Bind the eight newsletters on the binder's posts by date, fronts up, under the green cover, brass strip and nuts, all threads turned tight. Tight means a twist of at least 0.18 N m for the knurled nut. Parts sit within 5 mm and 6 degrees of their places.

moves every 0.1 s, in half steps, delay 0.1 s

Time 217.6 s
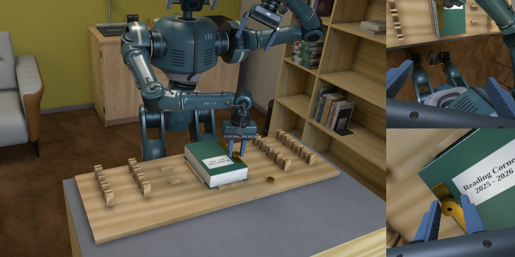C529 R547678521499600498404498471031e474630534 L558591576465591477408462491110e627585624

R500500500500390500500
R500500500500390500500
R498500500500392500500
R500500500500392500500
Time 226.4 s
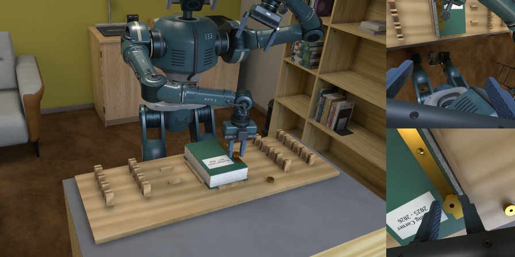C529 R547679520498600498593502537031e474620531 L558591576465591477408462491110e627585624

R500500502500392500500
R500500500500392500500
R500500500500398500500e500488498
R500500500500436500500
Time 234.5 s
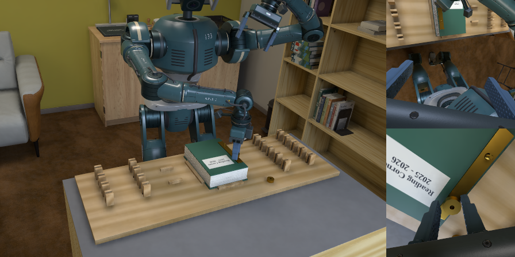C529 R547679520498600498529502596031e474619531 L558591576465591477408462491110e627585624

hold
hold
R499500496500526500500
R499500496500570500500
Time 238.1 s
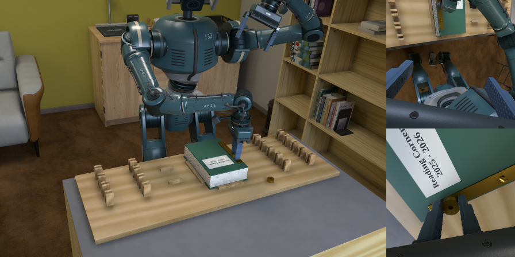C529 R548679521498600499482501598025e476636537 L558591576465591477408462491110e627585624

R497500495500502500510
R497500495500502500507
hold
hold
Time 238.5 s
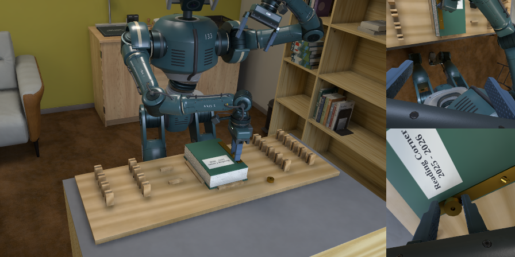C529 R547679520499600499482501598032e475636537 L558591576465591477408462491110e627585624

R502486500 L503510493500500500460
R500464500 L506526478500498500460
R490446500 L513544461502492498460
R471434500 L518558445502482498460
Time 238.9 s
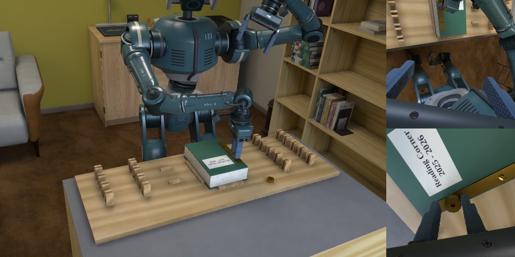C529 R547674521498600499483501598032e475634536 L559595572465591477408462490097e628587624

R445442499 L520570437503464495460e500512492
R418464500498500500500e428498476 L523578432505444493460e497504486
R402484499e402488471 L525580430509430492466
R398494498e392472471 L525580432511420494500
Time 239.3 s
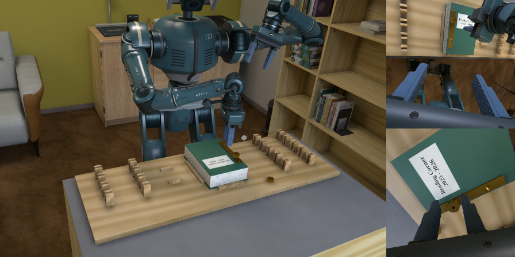C529 R536664521499600498483502598032e466632532 L563609560475593472412466466065e628589622

R398498498e389462477 L527582433513414493500
R398498500e392474491 L528582435513412495500
R398496498e396480502 L526582438514412497500
R396498498e396476511 L524582438512412500500
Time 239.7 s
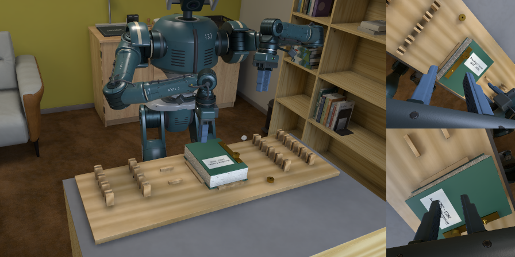C529 R511662520499600498483502598032e436626528 L569630544500597474456477414040e623590607

R398498498e400478518 L522582438513412504500
R404496499500500502500 L521582441511414506500
R418496500 L519584443510414508500
R439498500 L517586444510414508500
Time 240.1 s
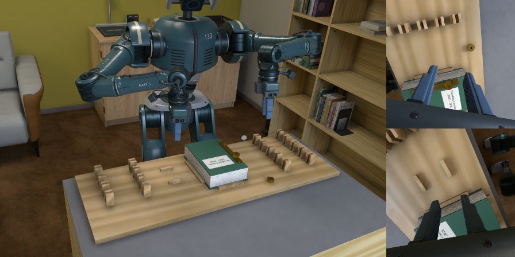C529 R489662520498600498483502598032e415622533 L574648531510599488519486403040e617596594

R463500499 L517586442508414511500
R485500499 L517586442505414513500
R498500498 L516586446502420512500
L512588449500432510500
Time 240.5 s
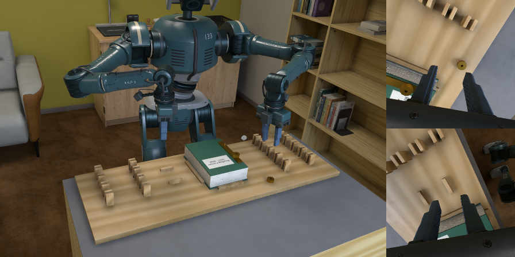C529 R482661520498600498483501598032e411622535 L578667519506600500575496434040e609606584

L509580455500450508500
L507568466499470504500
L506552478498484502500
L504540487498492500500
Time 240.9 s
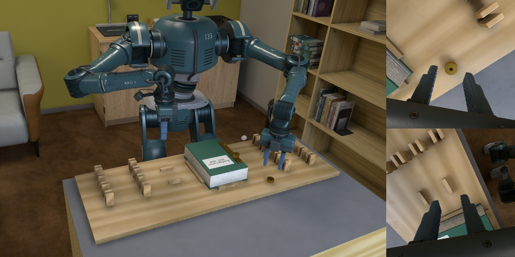C529 R482661520498600498483501598032e411622535 L580684510501600501592500461040e603615579

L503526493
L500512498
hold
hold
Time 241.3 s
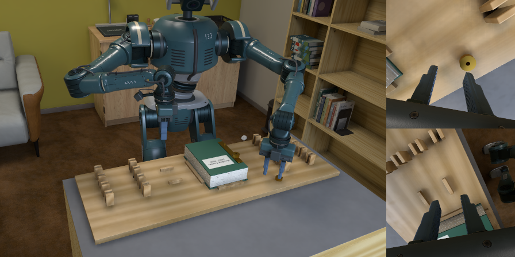C529 R482661520498600498483501598032e411622535 L580689509501600501593500463040e602617579

hold
L520492506
L541484512
L554488516500500502500
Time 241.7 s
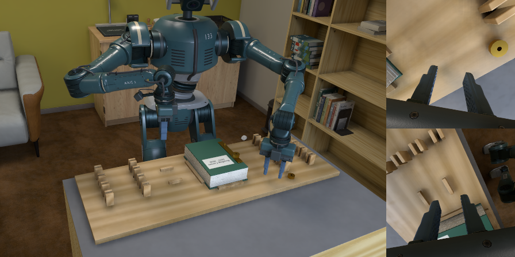C529 R482661520498600498483501598032e411622535 L583687510501600501593499463040e605616581

L555498518
L548506515
L533510512498500500500
L518508507
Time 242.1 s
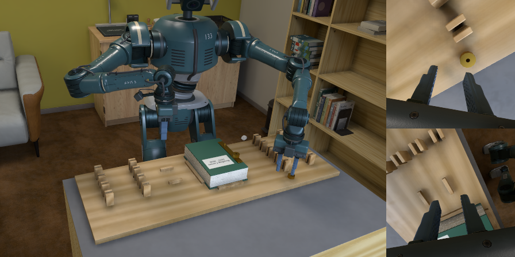C529 R482661520498600498483501598032e411622535 L594687513500600501593500463040e610616585

hold
hold
hold
L515508505
L528520509
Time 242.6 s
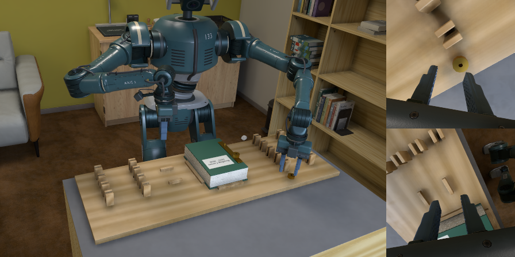C529 R482661520498600498483501598032e411622535 L595688514500600500593500463040e611616586

L522528508
L509528504500500500460
L502518502
hold
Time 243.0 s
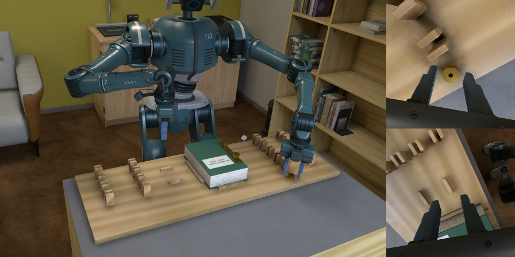C529 R482661520498600498483501598032e411622535 L599694515500600500593500463033e611619587

hold
hold
hold
L498498500
L494480501500498500500
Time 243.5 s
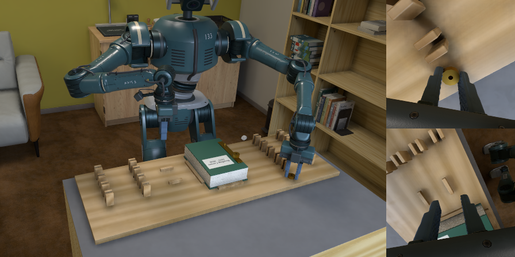C529 R482661520498600498483501598032e411622535 L599694515500600500593500463024e611619587

L489458504500494500500
L470442512500476500500e514464509
L449440520502452502500e512462510
L434444527502428502500
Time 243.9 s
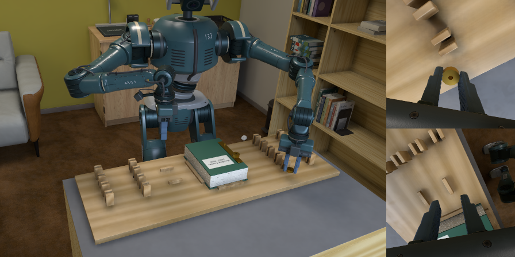C529 R482662520498600498483501598032e411622535 L595684517500600500597500476024e613612589

L427454531500410500500
L423464532500402500500
L423470532502402502500
L419476535502402502500
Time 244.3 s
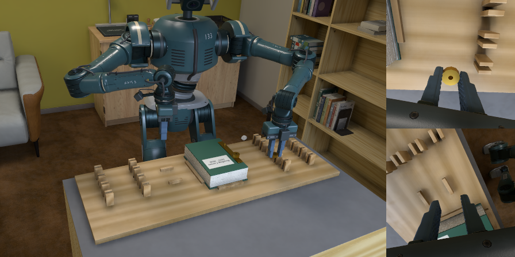C529 R482661520498600499483501598032e411622535 L578675524500600500591500542024e614608589

L417480535500400502500
L417484533500400500500e484488481
L417488533502400500500e479488476
L417494535502404502500e473492475
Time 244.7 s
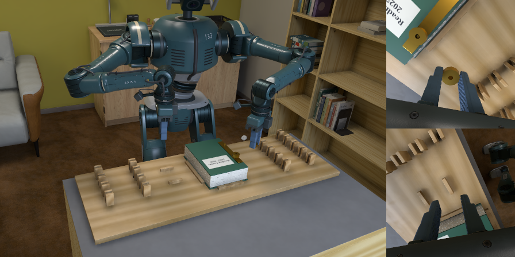C529 R482661520498600498483501598032e411621535 L560670531500600500538500593024e611606586

L421500534500412502500
L431504530500434502500
L443508522500460502500
L460516516502480500500
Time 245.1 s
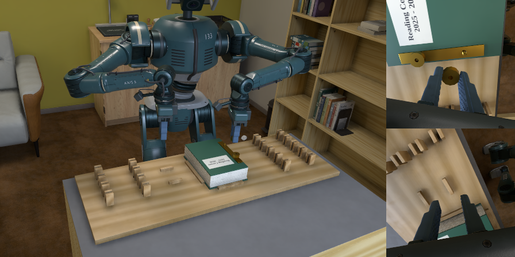C529 R482661520498600498483501598032e411622535 L544671538500600500483500599024e605606580

L476520511502490500500
L489512504
L496504501
hold
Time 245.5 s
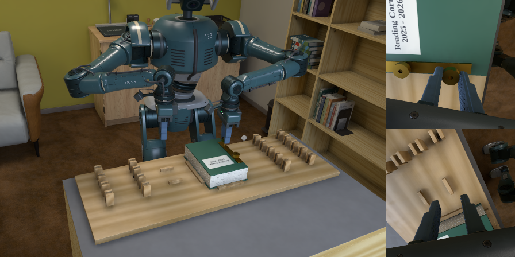C529 R482661520498600498483501598032e411622535 L539674540500600501476499597024e603608579

hold
L502504500
L502510502500500498500
L502512502
L500512502
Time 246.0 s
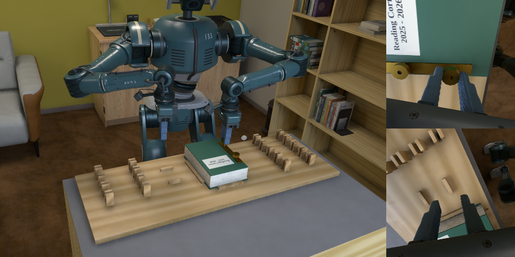C529 R482661520498600498483501598032e411622535 L539675540501600500476500597024e603608579

L500512500
L500516500
hold
L500518500
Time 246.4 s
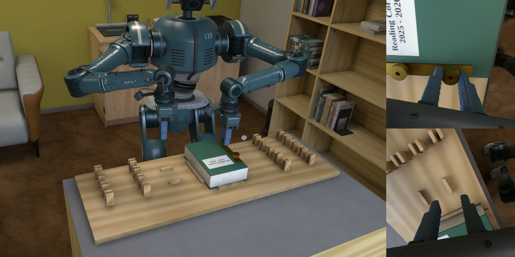C529 R482661520498600498483501598032e411622535 L539676540501600500476500597024e603609579

hold
hold
L500502502
L500492502
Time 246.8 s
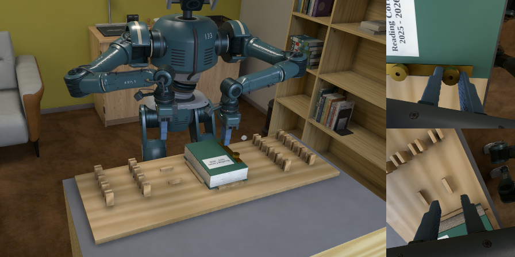C529 R482661520498600498483501598032e411622535 L539676540501600500476500597024e603609579

L500488500
hold
hold
hold
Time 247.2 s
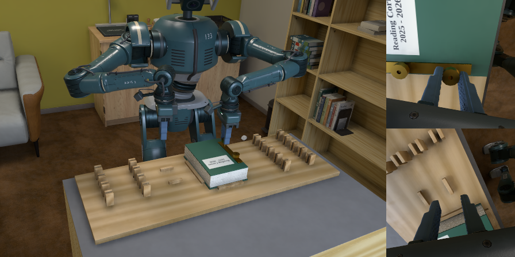C529 R482661520498600498483501598032e411622535 L539674541501600500476500597024e603608579

L502500500498500509500
L504502501497500515500
L504504501498500511500
L500506500
